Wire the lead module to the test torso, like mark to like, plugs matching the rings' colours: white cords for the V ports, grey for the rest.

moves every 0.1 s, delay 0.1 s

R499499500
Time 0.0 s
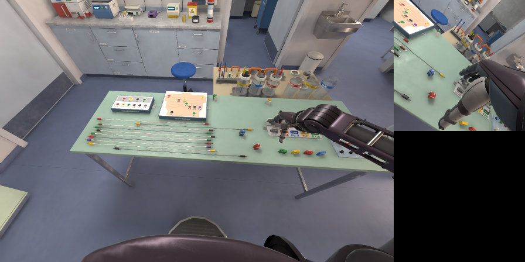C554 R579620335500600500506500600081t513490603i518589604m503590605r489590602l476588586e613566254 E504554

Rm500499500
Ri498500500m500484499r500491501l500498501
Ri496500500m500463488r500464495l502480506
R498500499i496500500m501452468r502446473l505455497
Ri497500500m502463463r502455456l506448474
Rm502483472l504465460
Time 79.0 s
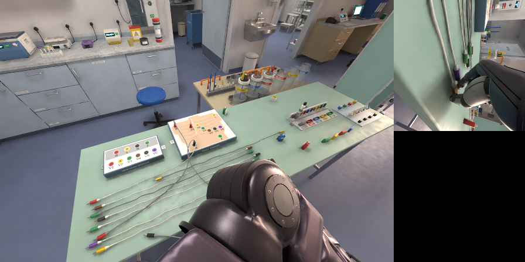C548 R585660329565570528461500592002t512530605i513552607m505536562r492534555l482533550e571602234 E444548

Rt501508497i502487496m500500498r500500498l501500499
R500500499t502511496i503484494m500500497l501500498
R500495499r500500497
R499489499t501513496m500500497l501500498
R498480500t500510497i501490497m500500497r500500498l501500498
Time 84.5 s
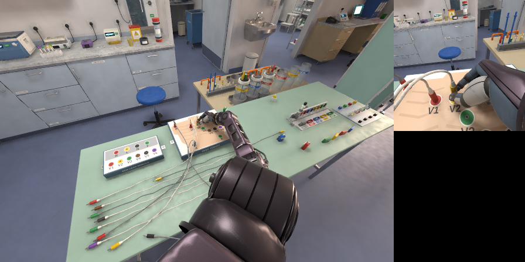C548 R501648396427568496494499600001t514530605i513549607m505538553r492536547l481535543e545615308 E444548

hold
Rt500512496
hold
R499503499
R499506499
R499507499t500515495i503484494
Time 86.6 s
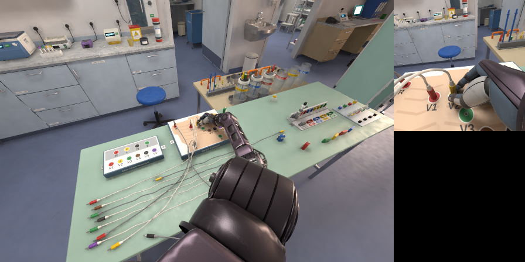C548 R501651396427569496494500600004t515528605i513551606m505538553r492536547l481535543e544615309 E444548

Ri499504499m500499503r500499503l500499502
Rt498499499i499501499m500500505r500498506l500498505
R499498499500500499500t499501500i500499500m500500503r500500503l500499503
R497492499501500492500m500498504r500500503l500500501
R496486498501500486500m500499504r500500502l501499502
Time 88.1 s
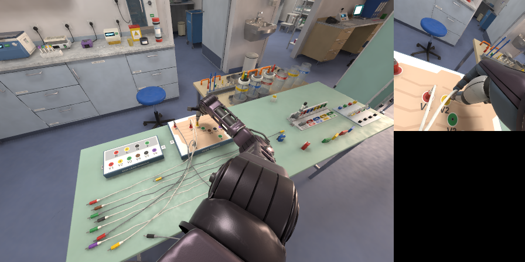C548 R500640396485599499494500600000t513533606i514546606m505537563r492534555l482533550e548605318 E444548

R499505499t500510497i501492497
R500508499t501520493i503481492m500500498r500500498l500500499
R500511499t502530487i505472485m500500497l500500498
R500515499t503533485i506469483r500500498l501500498
R500517499i506470483m500500497r500500498l501501498
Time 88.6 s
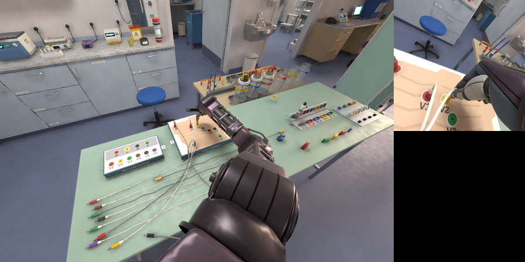C548 R500641396486599500494500600000t513536605i514544606m505537561r492534553l482533548e547605319 E444548

R500516499m500500497r500500498l501501498
R500516499r500500498
Rm500500497r500500498l500500498
Rr500500498l500500498
Rm500500497r500500498
R500514499r500500498l500500498
R500509499m500500498r500501498
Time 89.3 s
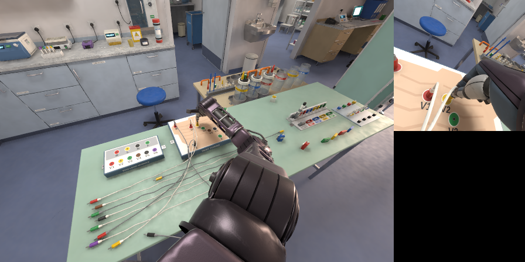C548 R500642397486599501494499600000t513537605i514544606m505537556r492534550l482534545e546606319 E444548

R500504499t503529486i506471484m500500498r500500498
R500503499t502520491i504479490m500500501r500500501l500500501
Rt501502497i501495497m500499504r500500503l500500503
Rt500490499i499508499r500499504l500499504
Rt500488499i499510499m500499506r500499506
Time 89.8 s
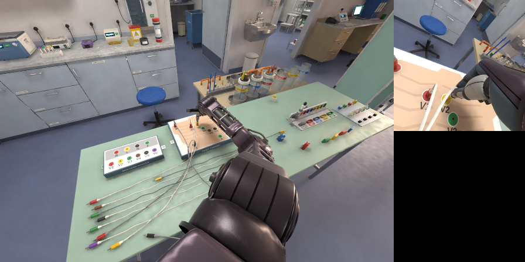C548 R500641396486599499494500600000t513536605i514544606m505537555r492534549l482534545e547605318 E444548

Rt499488499i498512500m500500505l501498503
Rt500493500r500501503l501499502
Rt500498500i500502500r500501501
R500498499i500499500
R502492499l500501501
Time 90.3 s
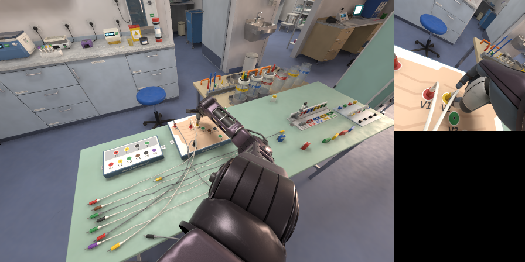C548 R500643395486599499494501600010t513524604i513556605m505536562r492534555l483532549e547605317 E444548

R505484500t500501500
R505475499502499498500
R507469497503498496500e516481506
R521473493505497493500e528477500
R537482489507496490500e533485487
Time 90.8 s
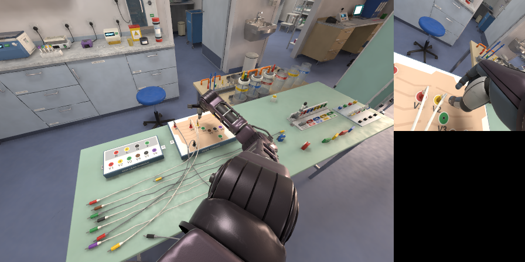C548 R503633395489599501493498600008t513525604i513554605m505536562r492534555l482533550e551600319 E444548

R547491485508495488500
R549497482507495487500
R548500478506495487500
R545500474506495487500
R543500470505494487500
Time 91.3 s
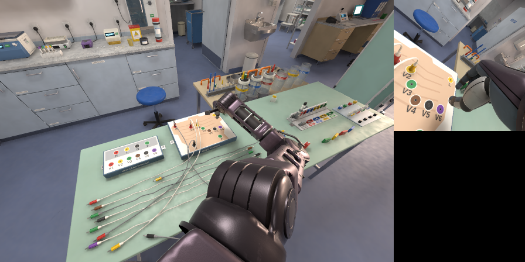C548 R527628388509599514483488598008t513525604i513554605m505536562r492534555l482533550e568598306 E444548

R542501467504494486500
R539503465504495486500
R537504464504495487500e513505452
R536509463503495486500e504514448
R533514463502496486500e497517447
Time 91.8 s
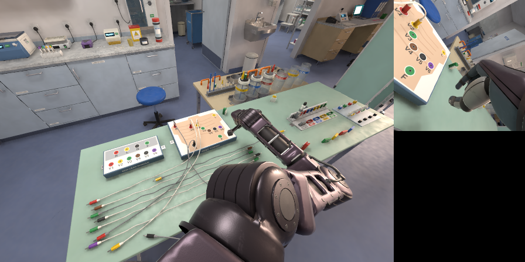C548 R550629371531592524469485594008t513525604i513554605m505536562r492534555l482533550e580599282 E444548

R529522463501496486500e493515449
R524528464500496486500e492509453
R520532466500497485500e491506458
R517533468500498485500
R513530473500499486500e489505471
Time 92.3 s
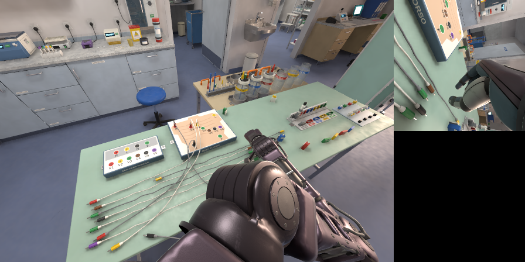C548 R566641351552580530459493591008t513525604i513554605m505536562r492534555l482533550e576605255 E444548

R509524479499499488500e491503480
R504514488e495502490
R500505496500500498500e498501497
hold
hold
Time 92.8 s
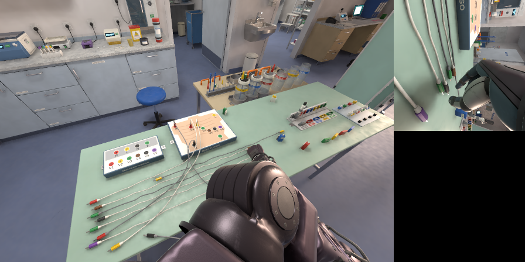C548 R571651342564571530457500590008t513525604i513554605m505536562r492534555l482533550e572607245 E444548

hold
hold
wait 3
R501511503t500501500
R503523505500499500500t500506499i501495499m500500499r500500499l500500499
R502523503t500501500i500499500m500501500r499500500l499500500
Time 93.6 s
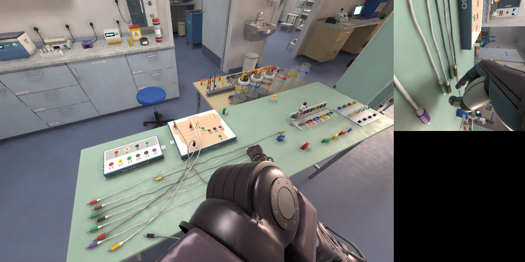C548 R572654343564571530457500590007t513525604i513554605m505536562r492534555l482533550e572608246 E444548

R499516500t500504499i500496499m500500499r500500499l500500499
R499508499t500499500i500501500m500500501r500500501l500500501
R499503500t500504499i500496499m500500499r500500499l501500499
R499501500t501508498i501493498m500500497r500500498l501500498
R499499500
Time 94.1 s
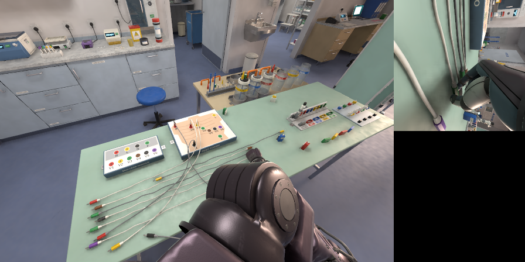C548 R573660344563571531456500590003t512529603i513551604m506536562r492534555l482533549e569611247 E444548

R499494499i501493498m500500497r500500498l501500498
R499488499t501505499i501494499m500500497r500500498l500500498
R499480500t500502500i500498500r500500498
R499477500t500501500i500499500m500500497r500500498l500500498
R498484500m500500499r500501498l500501499
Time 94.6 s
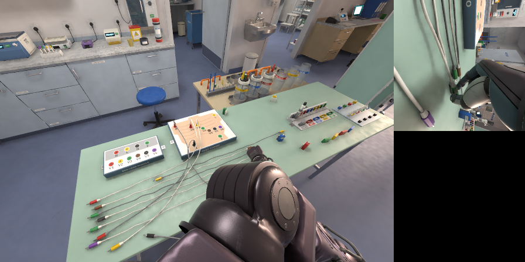C548 R573654344563571531456500590002t512529604i513551605m506537557r492534551l482533546e571609246 E444548

Rt500503499i500497499
hold
Rm500500501r499500500
R499499500500500501500t501505499i501495499
R497492505501499505500t501508498i501492498m500501499r500501499
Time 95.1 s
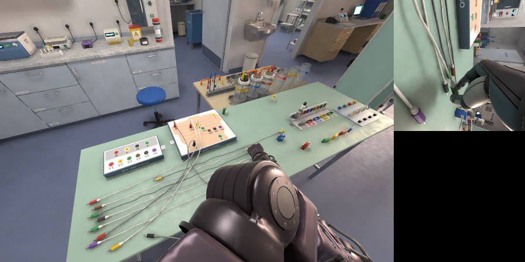C548 R572651344563571531456500590002t512529604i513551605m506537556r492535550l482534545e573607247 E444548

R494484510501498511500l500501499
R491478515501498515500t500509497i501491497m500500498r500501498l500501498
R489475519502498518500m500500498e511491515
R487473521502499519500t501509497m500500498r500501498e503500515
R486472522502500518500e500505517
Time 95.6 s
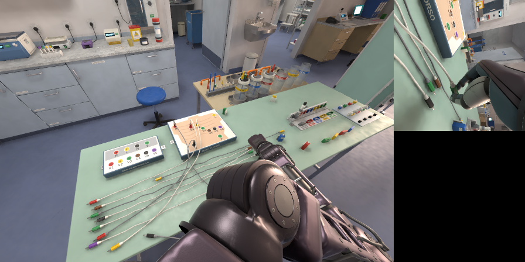C548 R568642351543584534455487589001t512530604i513550605m506537554r492536548l482535544e579601252 E444548

R484475523501500518500e499506521
R481478524501501519500
R479482525500502518500
R476486526499502518500
R474491525499503518500
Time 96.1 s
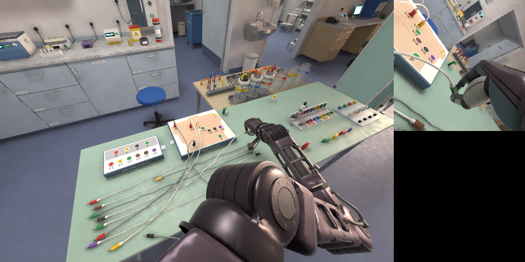C548 R558630364513593534464472589001t512530604i513550605m506537553r492536547l482535543e579603263 E444548

R472494524498503518500
R472497524497503518500
R471499524496504518500
R470500522495504517500e489504528
R469499521494503517500
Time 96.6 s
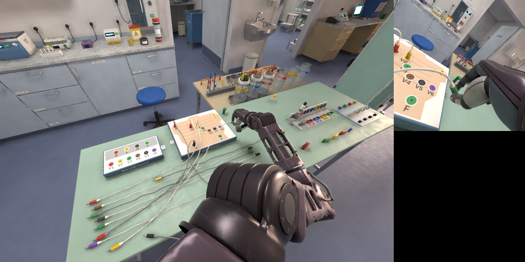C548 R542628377483594529481468593001t512530604i513550605m506537553r492536547l482535543e573608279 E444548

R468499519493503517500
R467500517492502516500
R466500515492502516500
R465500512491501516500
R465502509490500516500
